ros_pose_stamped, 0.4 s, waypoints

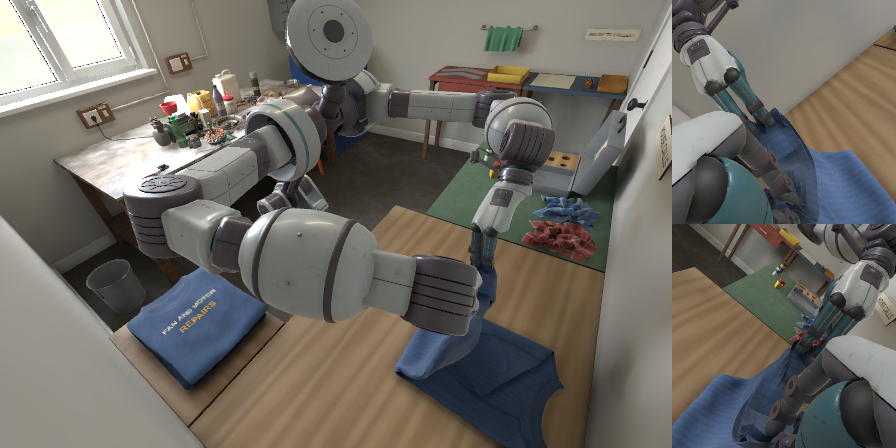R 713 -402 266, 11 8 -99, -3 100 8, 0, tips 23 53 152, 34 68 155, 6 66 153. L 711 -212 266, 10 -9 -99, 0 100 -9, 0, tips 24 -53 151, 31 -73 155, 6 -64 152. Base. Camera 779 -790 797, -50 59 -63, 80 60 -8
right_pose: {position: {x: 0.7128, y: -0.4021, z: 0.2662}, orientation: {x: -0.011, y: 0.998, z: 0.041, w: 0.056}}
right_gripper: {position: 0.0000}
right_thumb: {thumb_x: 0.0230, thumb_y: 0.0528, thumb_z: 0.1516}
right_index: {index_x: 0.0340, index_y: 0.0678, index_z: 0.1550}
right_middle: {middle_x: 0.0063, middle_y: 0.0655, middle_z: 0.1531}
left_pose: {position: {x: 0.7109, y: -0.2119, z: 0.2659}, orientation: {x: -0.002, y: 0.998, z: -0.043, w: 0.052}}
left_gripper: {position: 0.0000}
left_thumb: {thumb_x: 0.0244, thumb_y: -0.0531, thumb_z: 0.1509}
left_index: {index_x: 0.0306, index_y: -0.0725, index_z: 0.1550}
left_middle: {middle_x: 0.0063, middle_y: -0.0639, middle_z: 0.1522}
base: {forward: 0.0000, left: 0.0000, turn_left: 0.000}

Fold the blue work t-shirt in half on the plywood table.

right_pose: {position: {x: 0.6567, y: -0.4032, z: 0.2848}, orientation: {x: -0.011, y: 0.998, z: 0.042, w: 0.053}}
right_thumb: {thumb_x: 0.0253, thumb_y: 0.0779, thumb_z: 0.1402}
right_index: {index_x: 0.0292, index_y: 0.0473, index_z: 0.1459}
right_middle: {middle_x: 0.0067, middle_y: 0.0577, middle_z: 0.1491}
left_pose: {position: {x: 0.6549, y: -0.2134, z: 0.2828}, orientation: {x: -0.002, y: 0.998, z: -0.043, w: 0.049}}
left_thumb: {thumb_x: 0.0253, thumb_y: -0.0771, thumb_z: 0.1399}
left_index: {index_x: 0.0291, index_y: -0.0506, index_z: 0.1459}
left_middle: {middle_x: 0.0067, middle_y: -0.0591, middle_z: 0.1497}
base: {forward: -0.0001, left: 0.0000, turn_left: 0.000}
